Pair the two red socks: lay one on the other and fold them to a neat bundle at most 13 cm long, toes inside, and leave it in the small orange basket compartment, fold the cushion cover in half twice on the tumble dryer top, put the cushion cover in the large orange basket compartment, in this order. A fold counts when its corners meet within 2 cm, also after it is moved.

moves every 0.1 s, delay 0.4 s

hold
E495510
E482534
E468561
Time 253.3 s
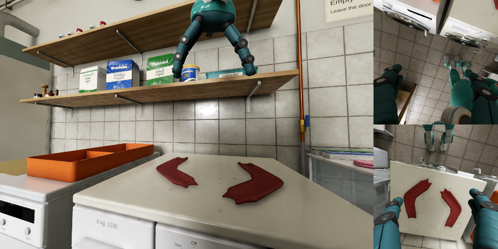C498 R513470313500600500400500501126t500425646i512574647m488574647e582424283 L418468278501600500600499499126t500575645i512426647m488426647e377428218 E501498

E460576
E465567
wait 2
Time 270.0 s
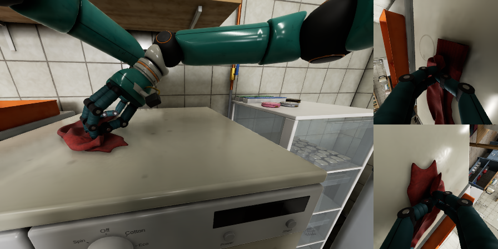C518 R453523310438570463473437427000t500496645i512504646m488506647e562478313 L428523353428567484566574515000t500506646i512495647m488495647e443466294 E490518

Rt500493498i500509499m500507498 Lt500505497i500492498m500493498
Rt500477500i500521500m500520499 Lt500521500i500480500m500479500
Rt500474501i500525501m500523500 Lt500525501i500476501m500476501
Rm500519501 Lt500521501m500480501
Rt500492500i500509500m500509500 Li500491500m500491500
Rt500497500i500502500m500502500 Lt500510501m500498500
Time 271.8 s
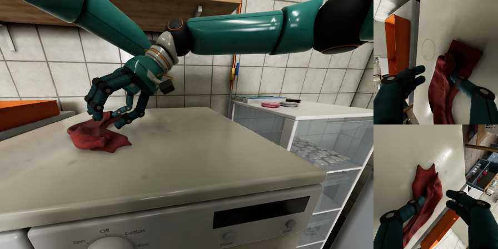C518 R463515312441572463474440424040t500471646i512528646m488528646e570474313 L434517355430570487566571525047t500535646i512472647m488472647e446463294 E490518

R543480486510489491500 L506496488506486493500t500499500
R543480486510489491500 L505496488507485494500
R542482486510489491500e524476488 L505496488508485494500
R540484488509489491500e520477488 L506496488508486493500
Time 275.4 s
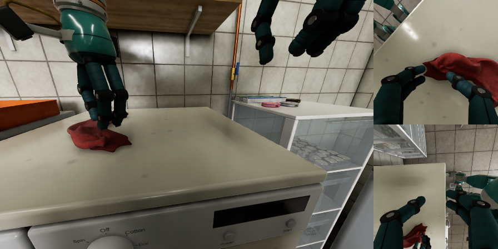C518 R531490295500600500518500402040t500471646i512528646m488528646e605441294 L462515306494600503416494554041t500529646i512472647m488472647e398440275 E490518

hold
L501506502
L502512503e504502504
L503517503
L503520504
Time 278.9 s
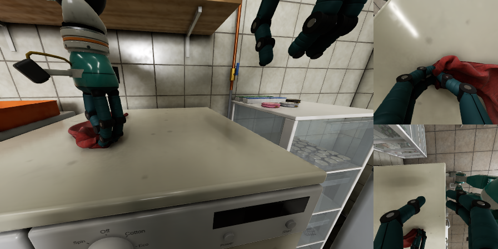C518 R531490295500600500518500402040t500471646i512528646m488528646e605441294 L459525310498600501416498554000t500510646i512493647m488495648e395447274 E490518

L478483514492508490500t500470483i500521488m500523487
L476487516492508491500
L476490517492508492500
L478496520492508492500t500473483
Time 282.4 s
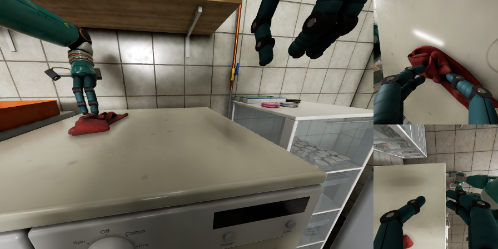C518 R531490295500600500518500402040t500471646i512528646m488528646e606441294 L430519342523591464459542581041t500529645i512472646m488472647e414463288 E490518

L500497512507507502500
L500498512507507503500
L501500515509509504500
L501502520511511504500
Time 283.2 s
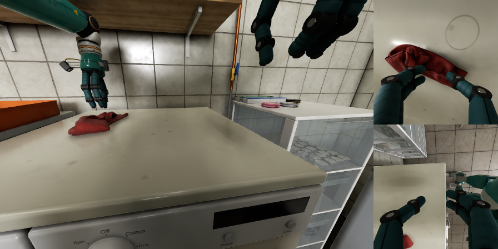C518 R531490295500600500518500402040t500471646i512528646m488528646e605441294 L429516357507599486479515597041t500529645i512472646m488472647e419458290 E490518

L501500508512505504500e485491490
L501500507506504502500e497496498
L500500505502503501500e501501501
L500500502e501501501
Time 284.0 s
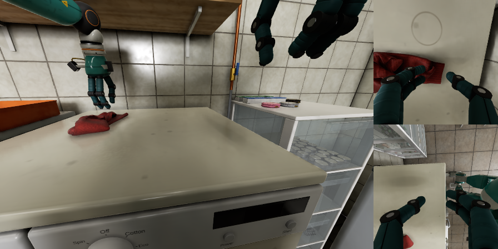C518 R531490295500600500518500402040t500471646i512528646m488528646e605441294 L429517364496599516494484598041t500529645i512472646m488472647e407453284 E490518

L502504503496502500500
L504508506493504499500
L505512507490505499500
L506515507492505499500
L507515506497505500500
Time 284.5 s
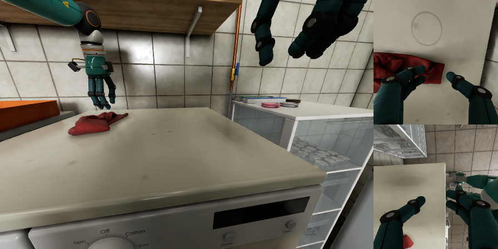C518 R531490295500600500518500402040t500471646i512528646m488528646e606441294 L430517365497599514494486599041t500529645i512472646m488472647e409454285 E490518

L504513504501504500500
L502512502
L501509501501501500500
L500507501
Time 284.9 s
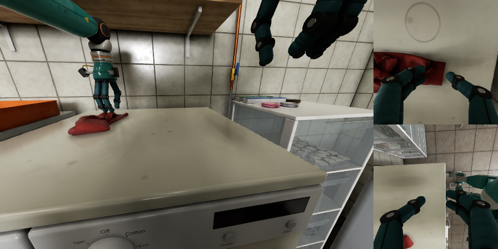C518 R531490295500600500518500402040t500471646i512528646m488528646e605441294 L432523367499600503501497600041t500529645i512472646m488472647e423461291 E490518

L500507501i500500501
hold
hold
L500504500t500495500i500503501m500504500
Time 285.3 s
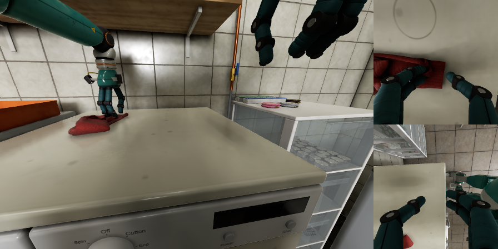C518 R531490295500600500518501402040t500471646i512528646m488528646e605441294 L433526368499600504505496600040t500529645i512472646m488472646e423463291 E490518

L500503498
L500503497i500503501m500504500
L500503497t500495500i500503501m500504501
L500503497t500495500i500503501m500504501
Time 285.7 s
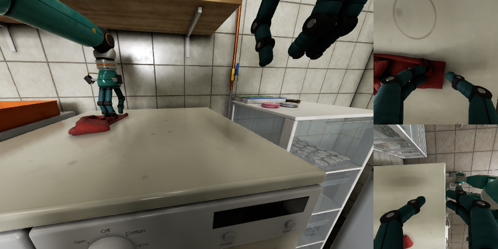C518 R531490295500600500518500402040t500471646i512528646m488528646e605441294 L433526368499600504505496600039t500529645i512473646m488473646e423463291 E490518

L500503497i500503501m500504501
L500503496t500495500i500503501m500504500
L500503496t500496500i500503501m500505500
L499502496t500496500i500503501m500504500
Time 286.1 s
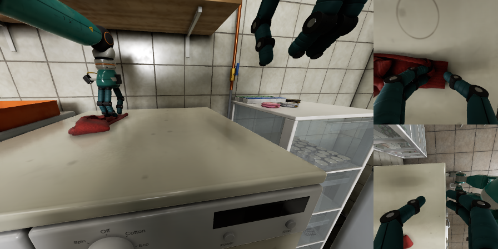C518 R531490295500600500518500402040t500471646i512528646m488528646e605441294 L433526366499600504505496600026t500522645i512479646m488479646e420461290 E490518

L500502496t500496500i500503501m500504500
L500502496t500496500i500503501m500504500
L500502496t500496500i500503501m500503501
Lt500496500i500503501m500503501
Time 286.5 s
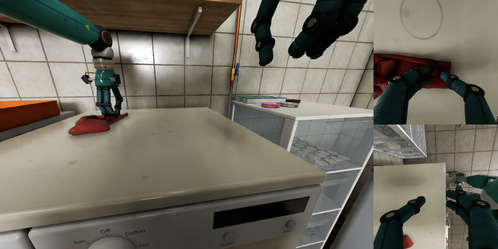C518 R531490295500600500518500402040t500471646i512528646m488528646e605441294 L433526364499600504505496600016t500517645i512484646m488485646e416460289 E490518

L500502499t500496500i500503501m500503501
Lt500496500i500503501m500504500
Lt500495500i500503501m500505500
L500498499501499500500t500495500i500504500m500505500
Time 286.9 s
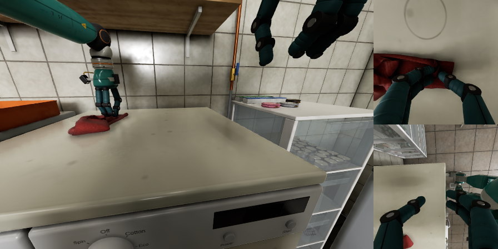C518 R531490295500600500518500402040t500471646i512528646m488528646e605441294 L433526363499600504505496600006t500513645i512490646m488490646e414460288 E490518

L500492497502498499500t500495500i500504500m500504500
L499484492504498499500t500495500i500505500m500505500
L499477487507497499500t500494500i500506500m500504500
L499479481509496499500t500494499i500507499
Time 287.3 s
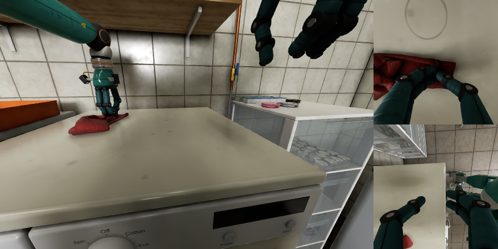C518 R531490295500600500518500402040t500471646i512528646m488528646e605441294 L433526363499600505505495600000t500508646i512493647m488494647e413459288 E490518

L499484476509496499500t500486493i500511495m500509496
L499483473509496500500t500475486i500520490m500518491
L499480470509496500500t500468479i500526485m500524486
L500484468509497500500m500522487
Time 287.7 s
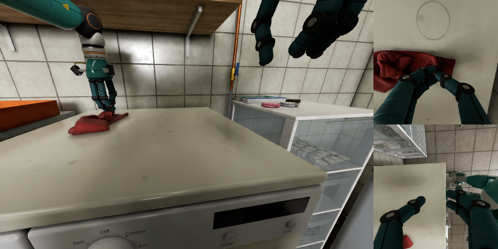C518 R531490295500600500518500402040t500471646i512528646m488528646e606441294 L433518358500599515500485599000t500507648i512494649m488497647e402452281 E490518

L501491467509497501500t500471480e477486471
L503497466509497501500t500472481e480490473
L505500466510496501500e483494476
L506505468509496501500e485498480
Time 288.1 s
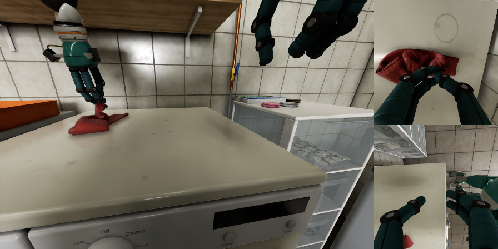C518 R531490295500600500518500402040t500471646i512528646m488528646e606441294 L432510346498596529494470595000t500503646i512494648m488501646e388445268 E490518

L506510470508496501500e489502486
L505516474506495501500e494503493
L504519479503495500500
L503515487501496500500
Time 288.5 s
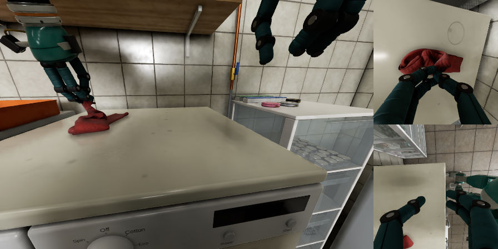C518 R531490295500600500518500402040t500471646i512528646m488528646e606441294 L434509331495590544490456589000t500503646i512494648m488501646e381441257 E490518

L501512493500497500500
L501507498
hold
hold
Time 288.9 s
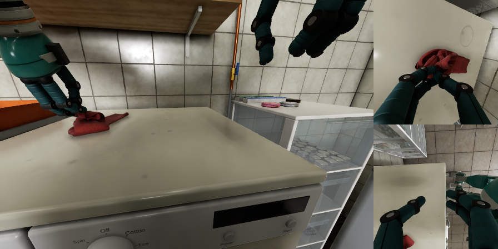C518 R531490295500600500518500402040t500471646i512528646m488528646e605441294 L435516322491587549484450585000t500503646i512494648m488501646e379443256 E490518

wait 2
Lt500476484i500522487m500515490
Lt500495494i500505494m500498497
Lt500515499i500486498m500479501
Lt500522500i500480499m500475501
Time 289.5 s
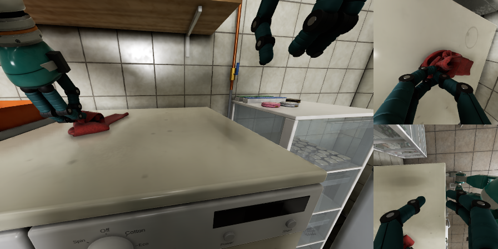C518 R531490295500600500518500402040t500471646i512528646m488528646e605441294 L436518322491587549483450585000t500503646i512494648m488501646e379444256 E490518

Lt500524502i500477500
Lt500517501i500486501m500485501
Lt500508500i500494500m500492500
Li500499500
hold
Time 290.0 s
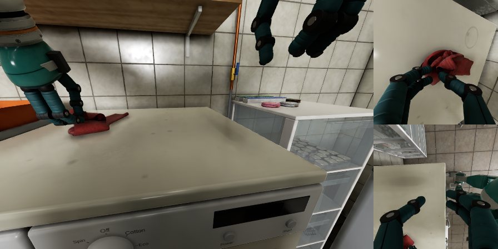C518 R531490295500600500518500402040t500471646i512528646m488528646e605441294 L436518322491587549483450585026t500522645i512477646m488480646e379444256 E490518

hold
L500499499
L501497497498500500500
L501493495497500500500
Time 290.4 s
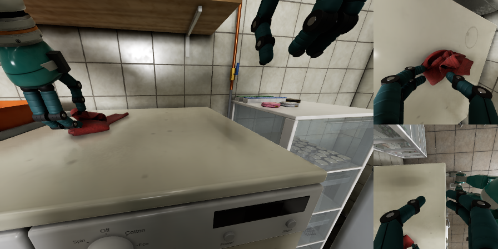C518 R531490295500600500518500402040t500471646i512528646m488528646e605441294 L436518322491587549483450585040t500529645i512472647m488472647e379444256 E490518

L502490494496500499500
L501488498497501499500
L500486507499502501500
L499486519500503502500
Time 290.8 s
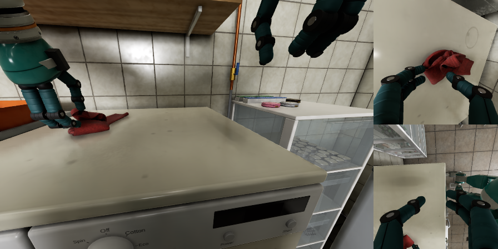C518 R531490295500600500518500402040t500471646i512528646m488528646e605441294 L436516321491588547483452586041t500529645i512472646m488472647e379443256 E490518

L499489530501504501500
L499493538499504501500e512499516
L498497542495505501500e516500521
L497499544493505501500e520502525
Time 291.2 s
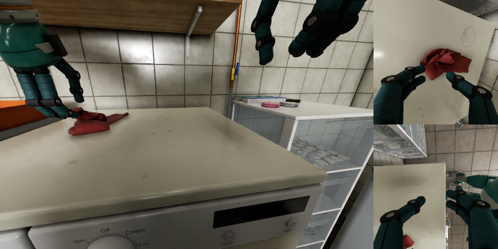C518 R531490295500600500518500402040t500471646i512528646m488528646e605441294 L436510324491589545486454588041t500529645i512472646m488472647e380441256 E490518

L497502544491505500500
L497508542489505500500
L497518537487505500500
L498518531491504500500
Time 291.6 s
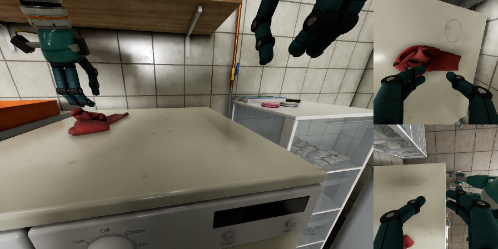C518 R531490295500600500518500402040t500471646i512528646m488528646e605441294 L435509341493592540493460591041t500529645i512472646m488472647e387442265 E490518

L499510526498503501500
L498502523501503502500
L498501522499503501500
L499502519495503500500
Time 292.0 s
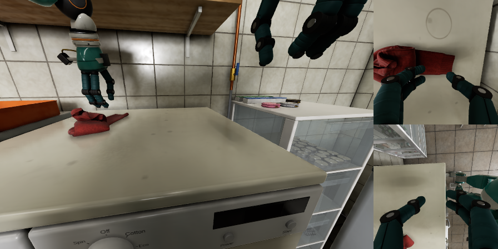C518 R531490295500600500518500402040t500471646i512528646m488528646e605441294 L435515357496597523500477597041t500529645i512472646m488472647e399449278 E490518

L500503514491502499500
L500503508492501499500
hold
hold
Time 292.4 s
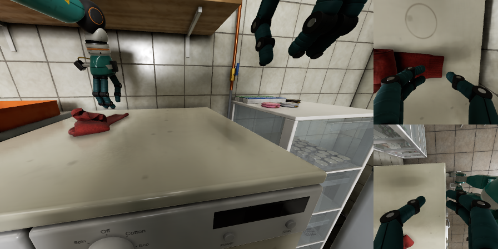C518 R531490295500600500518500402040t500471646i512528646m488528646e605441294 L434516366496598520504480598041t500529645i512472646m488472647e409453285 E490518

hold
hold
L500504501498500500500
L500508502495501499500
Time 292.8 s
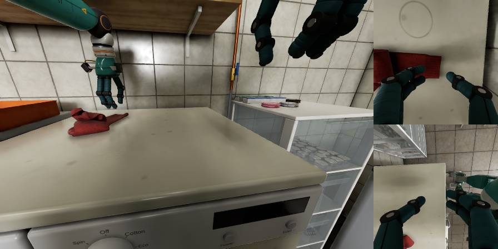C518 R531490295500600500518500402040t500471646i512528646m488528646e605441294 L434517368497599512505488599041t500529645i512472646m488472647e416455288 E490518

L501514502494501499500
L501518502495501499500
L500519501497501499500
L500516500
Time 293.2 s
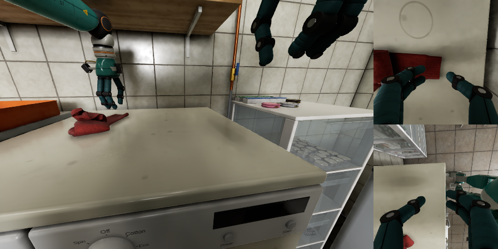C518 R531490295500600500518500402040t500471646i512528646m488528646e606441294 L434519368498600509506491599041t500529645i512472646m488472647e419457290 E490518

L500511500
L500506500
hold
L500504501
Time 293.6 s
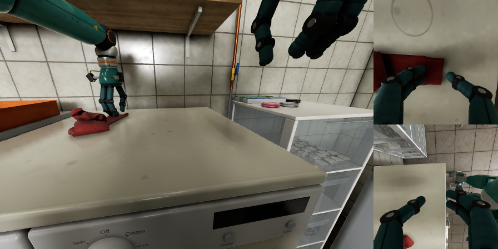C518 R531490295500600500518500402040t500471646i512528646m488528646e605441294 L435526368499600504507496600041t500529645i512472646m488472647e425463292 E490518

Lm500499501
hold
Lt500497500i500503501m500503501
L500503499t500496501i500504501m500504501
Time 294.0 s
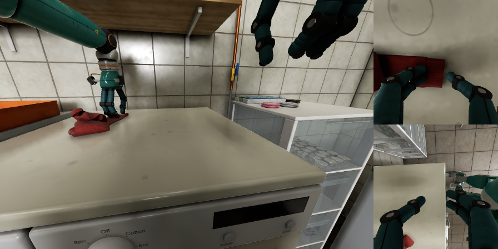C518 R531490295500600500518500402040t500471646i512528646m488528646e605441294 L435527368499600504507496600040t500529645i512472646m488472646e425464292 E490518

L500503497t500496500m500504500
L499503497t500495500i500505500m500505500
L499503497t500495500i500505500m500505500
L500503497t500495500i500504500
L500502497t500495500i500504500m500504500
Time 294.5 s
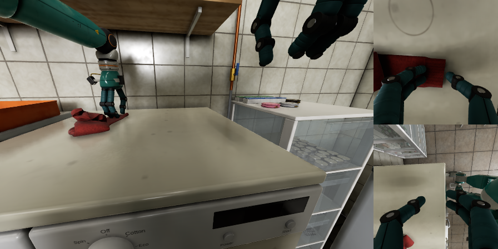C518 R531490295500600500518500402040t500471646i512528646m488528646e605441294 L435527368499600504507496600035t500527646i512475646m488475646e424463291 E490518

L499502497t500495500i500504501m500504501
L499502496t500495500i500503501m500503501
L500502496t500495500i500503501m500503501
L500502496t500495500i500504500m500504500
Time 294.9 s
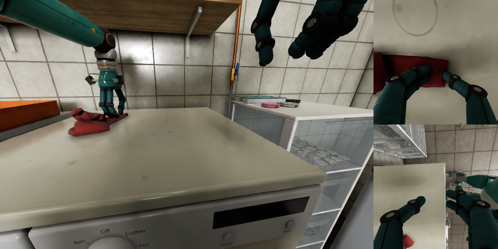C518 R531490295500600500518500402040t500471646i512528646m488528646e605441294 L434527366499600504507496600024t500521645i512480646m488481646e420462290 E490518

L499502496t500495500i500504501m500504501
L499502496t500495500i500503501m500503501
Lt500495500i500503501m500503501
Lt500495500i500504501m500504501
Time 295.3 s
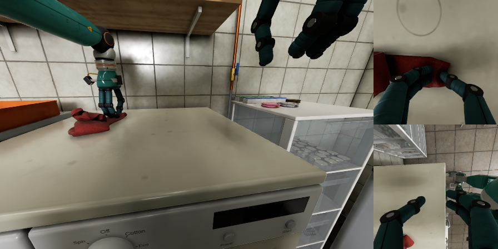C518 R531490295500600500518500402040t500471646i512528646m488528646e605441294 L434527365499600504507496600012t500515645i512486646m488486646e417461289 E490518

Lt500495500i500504500m500504500
L500501500t500495500i500505500m500505500
L500498499t500494500i500505500m500505500
L499493498501500499500t500493499i500505500m500505500
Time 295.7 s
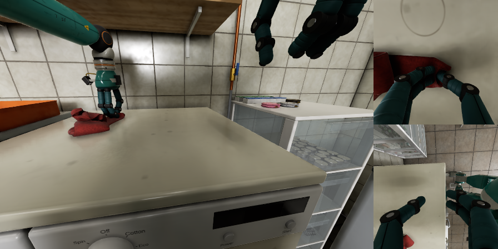C518 R531490295500600500518500402040t500471646i512528646m488528646e605441294 L434527363499600504507496600001t500510646i512491646m488491646e415461289 E490518

L499485494504500499500t500496498i500502499m500502499
L499479490507499499500t500485493i500511495m500511495
L499477485511499499500t500475485i500519490m500519490
L499478482515499499500t500468479i500525486m500525486e461474472
